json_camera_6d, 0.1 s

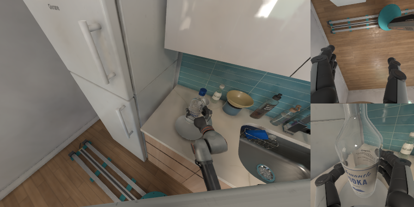R 246 40 656, -9 -60 80, 100 -6 6, 73, tips 0 -46 145, 23 43 147, 0 44 146, -23 43 147. L -535 155 224, 0 69 73, 71 51 -48, 126, tips 0 76 145, 23 -74 147, 0 -74 147, -23 -74 147. Base. Camera 675, 0 -69 -73
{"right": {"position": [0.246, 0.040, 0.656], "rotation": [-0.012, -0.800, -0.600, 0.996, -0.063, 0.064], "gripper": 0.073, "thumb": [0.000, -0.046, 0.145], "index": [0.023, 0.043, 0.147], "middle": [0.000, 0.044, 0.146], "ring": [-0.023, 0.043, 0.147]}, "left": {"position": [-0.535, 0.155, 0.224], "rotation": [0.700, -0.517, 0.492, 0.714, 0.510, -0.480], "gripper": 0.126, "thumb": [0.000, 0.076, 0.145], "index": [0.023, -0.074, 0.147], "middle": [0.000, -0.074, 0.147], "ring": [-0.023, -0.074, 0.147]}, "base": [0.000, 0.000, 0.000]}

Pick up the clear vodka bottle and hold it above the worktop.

{"right": {"position": [0.245, 0.038, 0.655], "rotation": [-0.012, -0.799, -0.601, 0.996, -0.063, 0.063], "gripper": 0.058, "thumb": [0.000, -0.011, 0.137], "index": [0.023, 0.023, 0.144], "middle": [0.000, 0.023, 0.144], "ring": [-0.023, 0.023, 0.144]}, "left": {"position": [-0.535, 0.155, 0.224], "rotation": [0.700, -0.518, 0.492, 0.714, 0.509, -0.480], "gripper": 0.126, "thumb": [0.000, 0.076, 0.145], "index": [0.023, -0.074, 0.147], "middle": [0.000, -0.074, 0.147], "ring": [-0.023, -0.074, 0.147]}, "base": [0.000, 0.000, 0.000]}
